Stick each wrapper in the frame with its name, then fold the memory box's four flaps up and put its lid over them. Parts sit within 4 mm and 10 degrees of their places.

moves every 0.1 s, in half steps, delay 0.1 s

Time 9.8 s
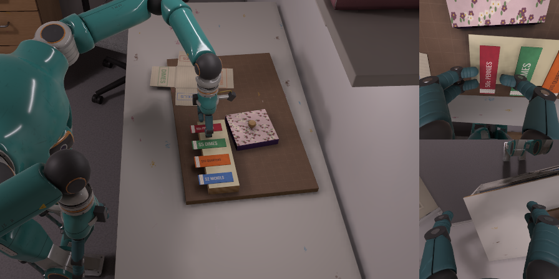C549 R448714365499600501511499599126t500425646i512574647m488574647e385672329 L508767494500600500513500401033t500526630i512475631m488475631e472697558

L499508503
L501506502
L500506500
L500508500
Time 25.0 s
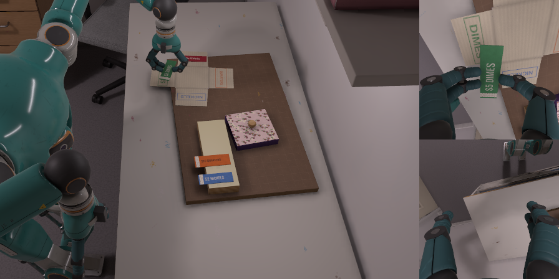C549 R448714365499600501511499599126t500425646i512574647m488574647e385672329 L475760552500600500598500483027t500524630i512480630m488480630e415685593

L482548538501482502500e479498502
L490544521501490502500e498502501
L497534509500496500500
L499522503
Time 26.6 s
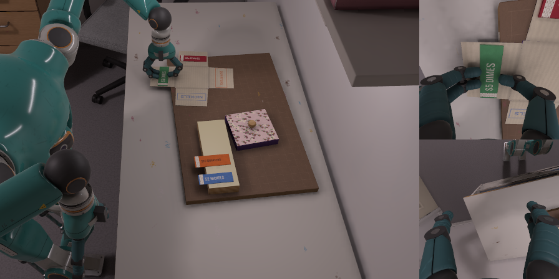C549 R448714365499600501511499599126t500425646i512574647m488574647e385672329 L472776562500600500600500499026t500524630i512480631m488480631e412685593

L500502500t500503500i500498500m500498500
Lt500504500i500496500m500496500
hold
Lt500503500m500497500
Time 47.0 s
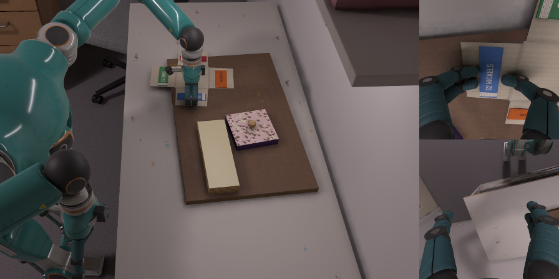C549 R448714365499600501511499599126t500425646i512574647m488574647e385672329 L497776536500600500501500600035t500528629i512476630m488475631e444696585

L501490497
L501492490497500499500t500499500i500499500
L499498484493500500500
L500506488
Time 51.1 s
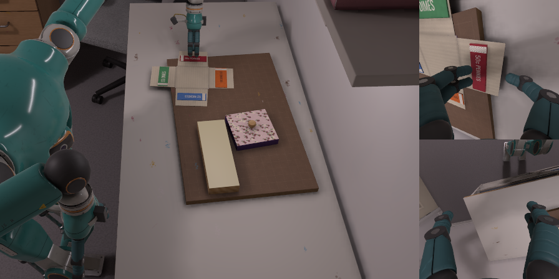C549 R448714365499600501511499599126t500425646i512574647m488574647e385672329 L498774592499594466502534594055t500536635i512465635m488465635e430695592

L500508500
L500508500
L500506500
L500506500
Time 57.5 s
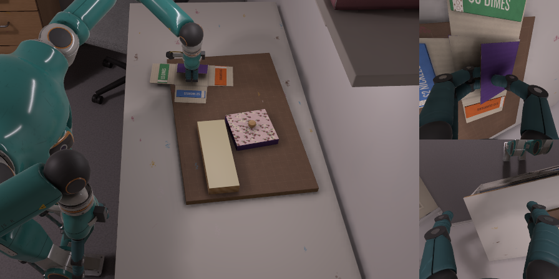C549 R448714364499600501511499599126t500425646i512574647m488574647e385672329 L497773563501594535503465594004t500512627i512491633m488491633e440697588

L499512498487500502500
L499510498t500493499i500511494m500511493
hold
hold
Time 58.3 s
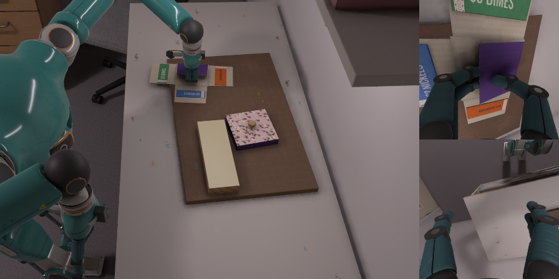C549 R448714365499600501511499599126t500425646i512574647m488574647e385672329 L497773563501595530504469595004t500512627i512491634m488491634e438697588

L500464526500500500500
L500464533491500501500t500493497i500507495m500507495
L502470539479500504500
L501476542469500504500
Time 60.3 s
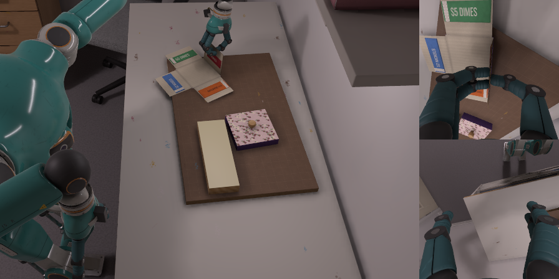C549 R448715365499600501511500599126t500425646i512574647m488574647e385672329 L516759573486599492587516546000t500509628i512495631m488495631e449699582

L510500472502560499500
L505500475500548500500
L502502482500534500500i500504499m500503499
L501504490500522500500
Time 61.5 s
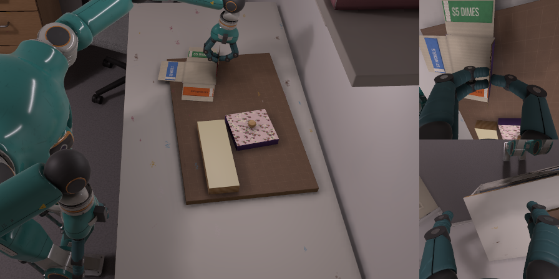C549 R448714365499600501511499599126t500425646i512574647m488574647e385672329 L518760566484599502598516493001t500511628i512493631m488493631e454701579

Lt500503502i500494500m500494500
Lt500501501i500496499m500496499
Li500499499
hold
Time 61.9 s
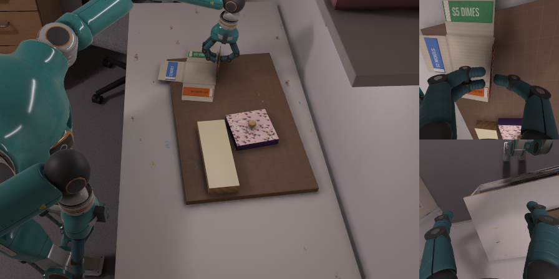C549 R448714365499600501511499599126t500425646i512574647m488574647e385672329 L518760566484599502598516493012t500515629i512486631m488486631e454701579

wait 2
L500488500t500508501i500492500m500492500
L500478500t500516501i500483500m500483500
L500466500t500521505i500479505m500480505
L498460504500496500500
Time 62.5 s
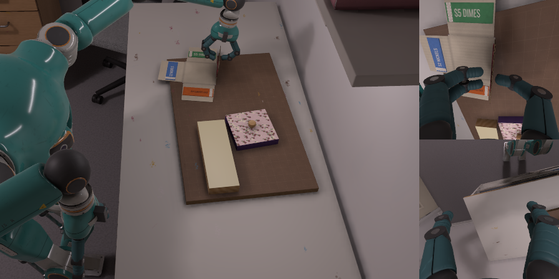C549 R448714365499600501511499599126t500425646i512574647m488574647e385672329 L518758566484599501598516493024t500521630i512480631m488480631e454700579

L493464519499474503500
L488472537497448507500t500503501i500497501
L482482553497430509500
L479490562498418511500m500499500
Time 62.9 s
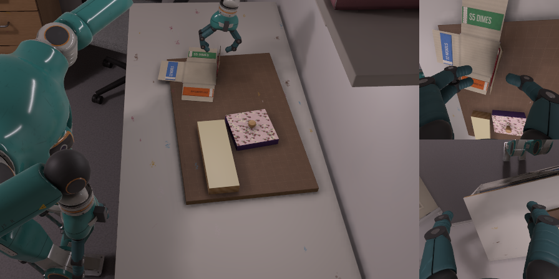C549 R448714364499600501511499599126t500425646i512574647m488574647e385672329 L517750570482598497598518513055t500537634i512465635m488465636e453698579

L478496565495414511500
L480498564494414509500
L477508563493414507500
L478520560493414507500
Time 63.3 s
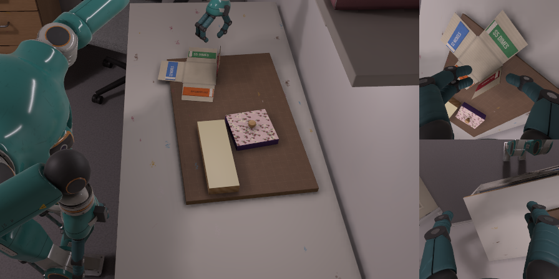C549 R448714365499600501511499599126t500425646i512574647m488574647e385672329 L512749583481596482569526567055t500537634i512465635m488465636e449698582

L478544558492420506500e465502523
L481566551492430503500e465506523
L488574537494452502500e476512514
L493570519497476499500
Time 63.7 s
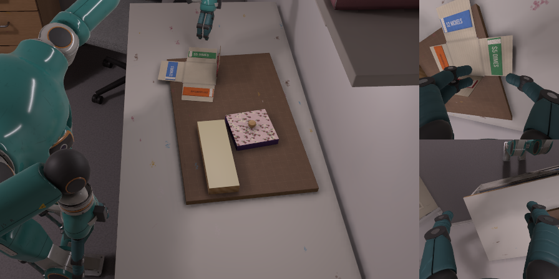C549 R448714365499600501511499599126t500425646i512574647m488574647e385672329 L508758595493594468518533593055t500537634i512465635m488465636e442699587

L499552506499490498500
L498536501
L500518500
L500506500
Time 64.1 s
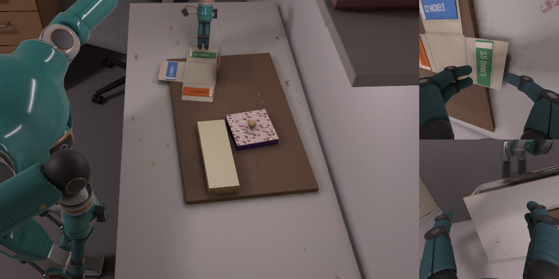C549 R448714365499600501511499599126t500425646i512574647m488574647e385672329 L507770598497594465507535594055t500537634i512465635m488465636e441702588

hold
hold
L498512504501500502500
L496526505501498502500
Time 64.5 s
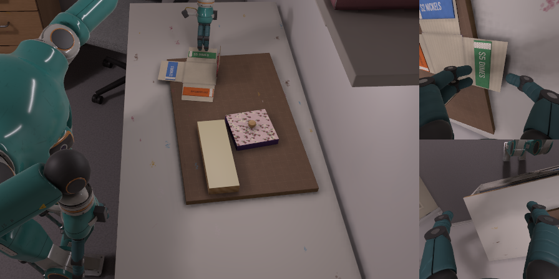C549 R448714365499600501511499599126t500425646i512574647m488574647e385672329 L507771598497594466507534594055t500537634i512465635m488465636e441702588

L497528502
L498522497
L498514489
L498506482
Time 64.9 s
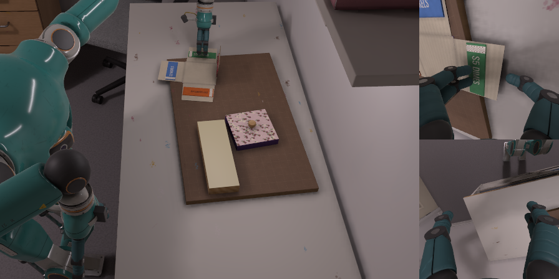C549 R448714365499600501511500599126t500425646i512574647m488574647e385672329 L506776598497594466506534594055t500537634i512465635m488465636e441704588

L498500479
L498498479t500498498i500504495m500504495
L500498488497500499500t500495495i500505495m500505495
L502496499494500499500t500495496i500505496
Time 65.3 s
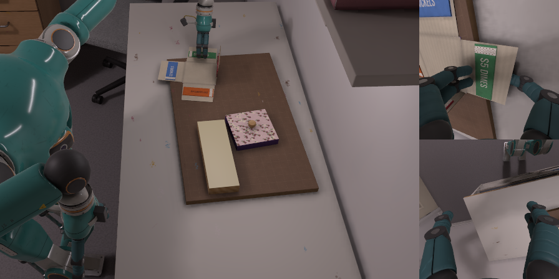C549 R448714365499600501511499599126t500425646i512574647m488574647e385672329 L506776594497594466506534594052t500536633i512467633m488467633e439703589

L501494504491500501500i500504499m500504499
L501490504488500500500i500505500m500505500
L499488506490500499500t500499500i500505500m500505500
L499488506493500500500t500498500i500505500m500505500
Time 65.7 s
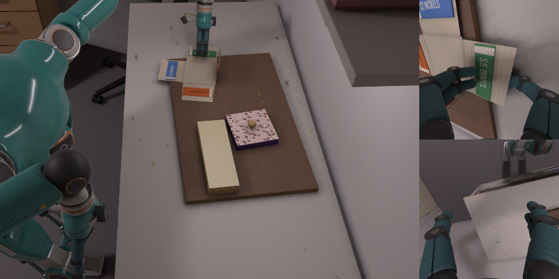C549 R449714365499600501511499599126t500425646i512574647m488574647e385672329 L506775594497591460506541591042t500532629i512472631m488472631e440704589

L501490504496502501500t500495500i500505500m500505500
L502490503t500494500i500505500m500505500
L502490503498500501500t500495500i500505500m500505500
L499488503t500496500i500505500m500505500
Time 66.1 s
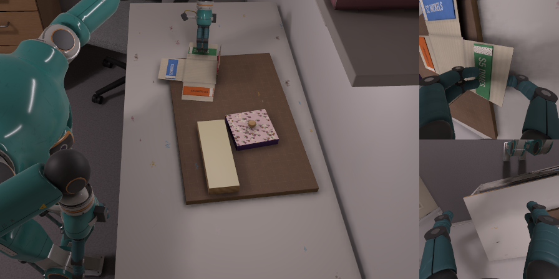C549 R448714365499600501511499599126t500425646i512574647m488574647e385672329 L506772595497590457507543590032t500527630i512478631m488478631e442705588

L499490503t500497500i500505500m500505500
L499490503t500496500i500505500m500505500
L501490502t500496500i500505500m500505500
L501490502t500495500i500505500m500505500
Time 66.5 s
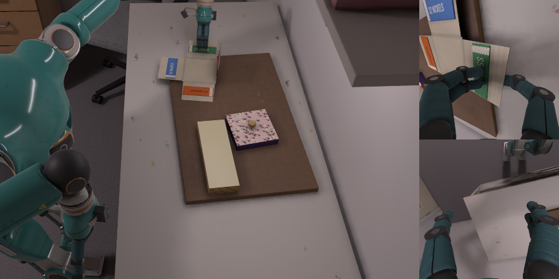C549 R448714365499600501511500599126t500425646i512574647m488574647e385672329 L506770596496590456506544590022t500523630i512483631m488483631e442704588

L501490502t500495500i500505500m500505500
L500490500t500500499i500505500m500505500
L499490498i500505500m500505500
L499488498t500498498i500501499m500501499
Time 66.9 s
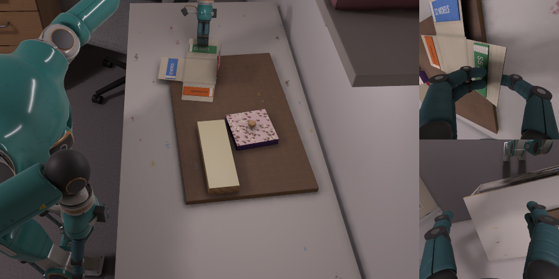C549 R448714365499600501511499599126t500425646i512574647m488574647e385672329 L506768596497590456506544590014t500520630i512489631m488488631e442704588

L499488496t500494498i500501499m500501499
L499486491504500499500t500491497i500502498m500502498
L498480482522500500500t500492496i500504497m500504497
L498476475541500497500t500494497
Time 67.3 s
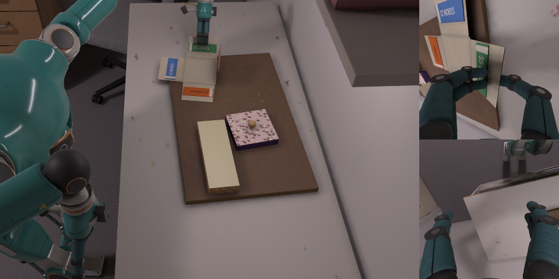C549 R449714365499600501511500599126t500425646i512574647m488574647e385672329 L506765594496591460506541591009t500516628i512490630m488490630e440702588

L497478471552500495500t500494498i500506498m500506498
L497482471553500496500
L499488469551500497500
L498494468546500496500t500495498i500505499m500504499
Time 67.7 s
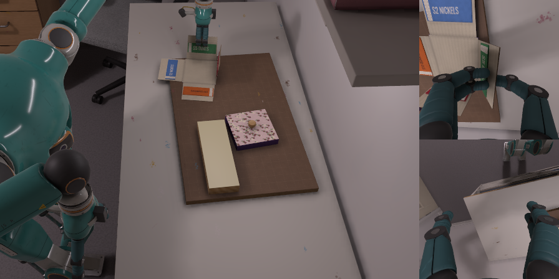C549 R448714364499600501511500599126t500425646i512574647m488574647e385672329 L505761589499600496507504600001t500512627i512493629m488493629e432693590

L497500471536500496500t500495498m500504499
L498506475528500498500t500495498i500505499m500504499
L498512482516500499500t500495498i500505498m500505499
L500512488507500500500t500495498i500505498
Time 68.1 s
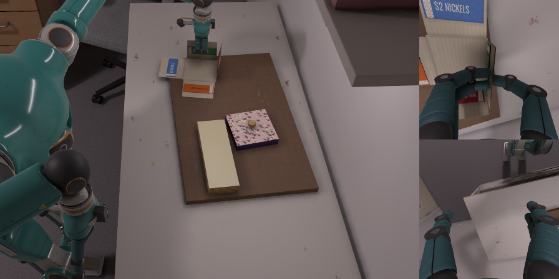C549 R448714365499600501511500599126t500425646i512574647m488574647e385672329 L505761583501598521507479597000t500510627i512495629m488495629e432693590

L499508496i500505497m500505498
Lt500494498
Li500505498
hold
L500508500503500501500
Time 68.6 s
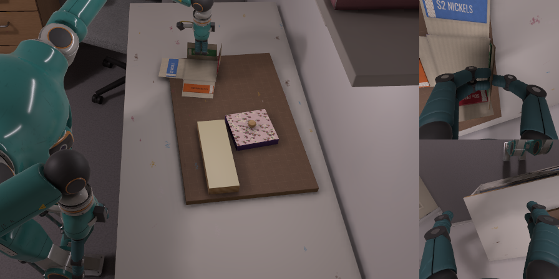C549 R448714364499600501511499599126t500425646i512574647m488574647e385672329 L505762582502597523507477597000t500510627i512496629m488495629e433693590

L500512488523500499500
L499518477545502499500
L500524471544502497500
L500528474529500497500
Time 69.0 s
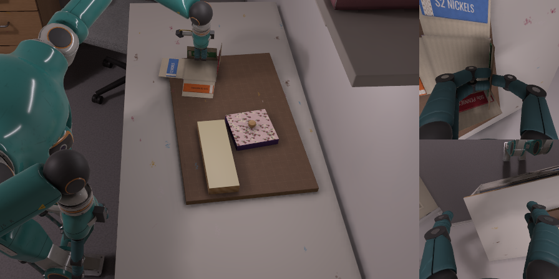C549 R448715364499600501511499599126t500425646i512574647m488574647e385672329 L505763579503590543508457590000t500510627i512496629m488495629e437695589

L496528476507500500500
L496530479492500503500i500506496
L496532483483500504500
L497532488478500503500
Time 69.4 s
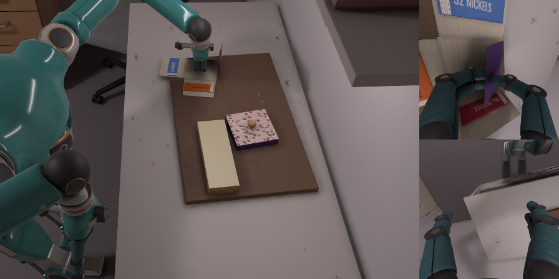C549 R448714364499600501511499599126t500425646i512574647m488574647e385672329 L505768573504588547508453588000t500510628i512494631m488493631e442699587

L499530491476500504500i500509494m500508495
L498528494476500504500
L498522497481500503500t500495499i500512492m500511493
L499516498485500503500
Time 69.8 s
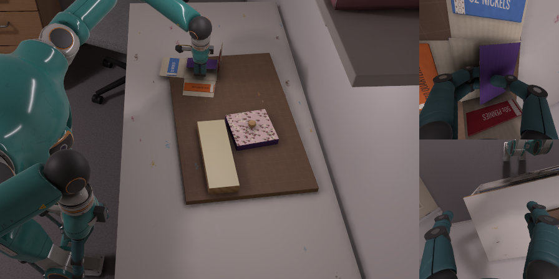C549 R448714365499600501511499599126t500425646i512574647m488574647e385672329 L504773571503594533508467594003t500510626i512491633m488490633e440699588

L499512498488500500500t500495501i500513490
L499508498491500501500t500494500i500511493m500511493
L499508498
hold
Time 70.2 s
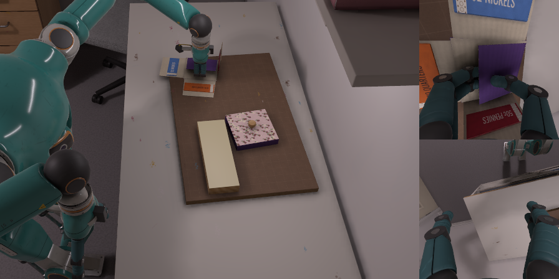C549 R448714365499600501511499599126t500425646i512574647m488574647e385672329 L504775571503596528508472596003t500511625i512490633m488490634e439699588

hold
L501498502503500501500e505496497
L502488503507500500500e507494496
L502476511510500501500e499490498
L501468516507500500500
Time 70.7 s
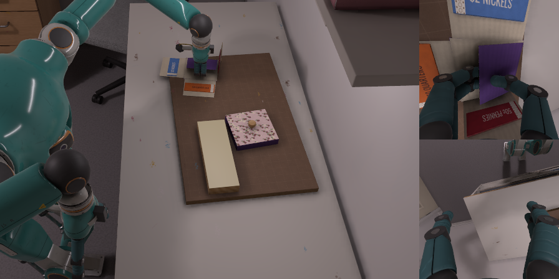C549 R448714365499600501511500599126t500425646i512574647m488574647e385672329 L505773571503595531508469595003t500511626i512491633m488491633e440698588

L502464525500500500500
L502464532491500501500i500508495m500508495
L502470539481500503500
L503476541467500505500t500493497i500506497m500506497
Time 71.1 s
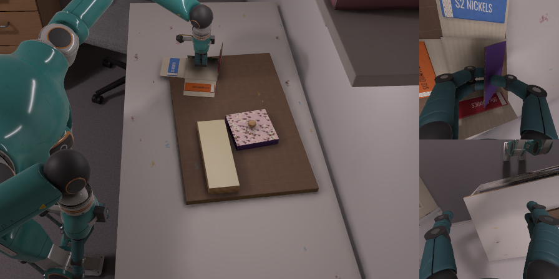C549 R448714364499600501511499599126t500425646i512574647m488574647e385672329 L505765576503595532508468594000t500510627i512494631m488494631e437695589

L503482541456500505500
L504488538450500504500
L504494536454500504500
L504496528463502503500t500493495i500505498m500505498
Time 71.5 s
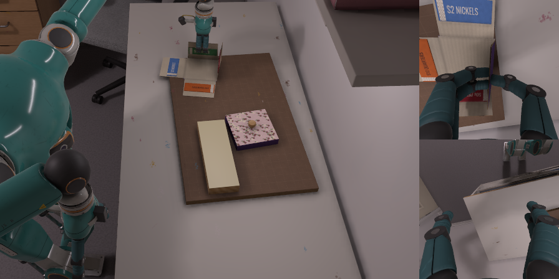C549 R448714365499600501511499599126t500425646i512574647m488574647e385672329 L506761584499600502508498600000t500509628i512495631m488495631e432693590

L504494514479508502500
L507490500493516500500
L513492491500528500500
L519496485502540499500t500492494i500504498m500504498
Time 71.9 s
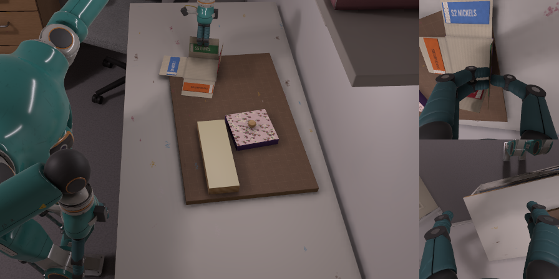C549 R448714365499600501511499599126t500425646i512574647m488574647e385672329 L507760587497599484514516598000t500509628i512495631m488495631e434694590

L525500476502554499500
L527502472501564502500
L528502467501570502500
L526500464500572500500i500504499m500504500
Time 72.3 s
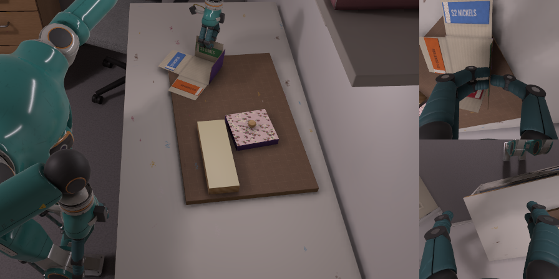C549 R448714365499600501511500599126t500425646i512574647m488574647e385672329 L512759583491599487550516585000t500509627i512495631m488495631e442698587

L522500461502574499500
L520500461502574499500e531504477
L514500460500572500500e526500481
L511500462500568500500
